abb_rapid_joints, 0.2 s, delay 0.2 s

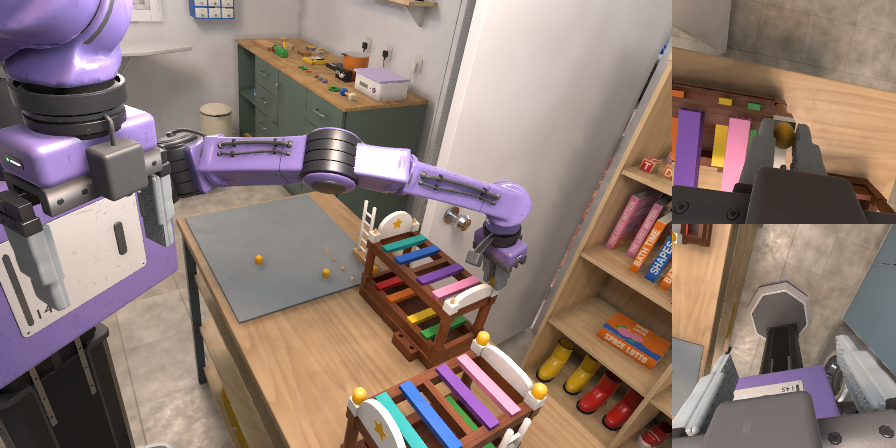R joints 153 31 75 97 97 130 -162, 344 -93 545, 0 0 -100, 0 -100 0, 94. L joints 109 7 -48 48 58 -69 41, 630 554 221, 14 24 -96, 87 -49 1, 20. Torso joints 805. Base. Camera 644 -273 793, -37 76 -54, 87 49 10
T_ROB_R: MoveAbsJ [152.7,31.3,75.1,96.8,97.3,130.3,-162.1], vmax, fine, tool0;
T_ROB_R: g_MoveTo 94.0;
T_ROB_L: MoveAbsJ [108.7,7.5,-48.0,48.1,58.0,-68.8,40.5], vmax, fine, tool0;
T_ROB_L: g_MoveTo 19.8;
Set_torso [805.2];
Set_base [0.0,0.0,0.0];

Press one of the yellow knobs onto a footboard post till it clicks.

T_ROB_R: MoveAbsJ [152.9,31.5,75.1,96.8,97.3,130.5,-162.3], vmax, fine, tool0;
T_ROB_L: MoveAbsJ [109.9,7.6,-47.8,48.3,57.8,-70.4,41.0], vmax, fine, tool0;
T_ROB_L: g_MoveTo 10.7;
Set_base [-0.1,0.0,0.0];
